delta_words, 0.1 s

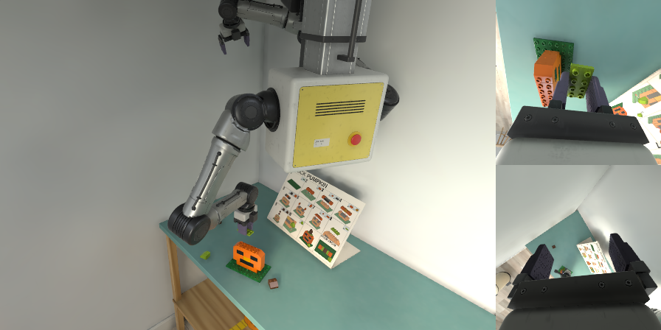R -51 141 1421, 12 85 52, 91 -30 28, 94. L 7 815 1055, 0 100 0, 57 0 82, 31. Base. Camera 947, 1 44 90, 100 -2 0

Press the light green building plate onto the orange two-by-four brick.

R right 0 L right 12 up 15 near 58 ccw 2 close 31 B500500500
